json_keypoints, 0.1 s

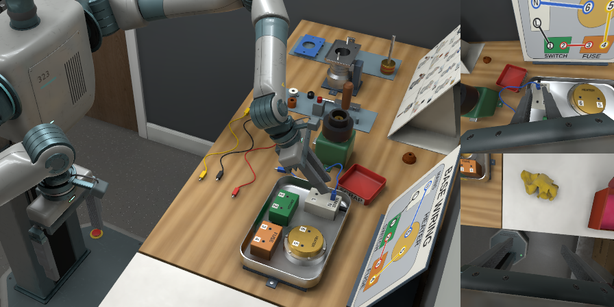R 438 -365 262, 0 0 -100, 0 -100 0, 128. L 758 169 101, 53 19 -83, 27 -96 -4, 27. Base. Camera 1068 -912 1245, -34 64 -69, 89 46 0
{"right": {"points": [438.5, -364.9, 382.1, 438.2, -290.8, 262.2, 438.2, -438.8, 262.1]}, "left": {"points": [694.7, 146.7, 200.9, 764.6, 146.5, 100.5, 751.8, 191.5, 102.5]}, "base": [0.0, 0.0, 0.000]}

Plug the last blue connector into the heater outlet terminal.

{"right": {"points": [438.6, -364.9, 382.0, 438.4, -290.9, 262.1, 438.3, -438.9, 262.0]}, "left": {"points": [693.2, 153.7, 237.5, 741.3, 148.0, 125.3, 730.6, 193.6, 128.2]}, "base": [0.0, 0.1, 0.000]}
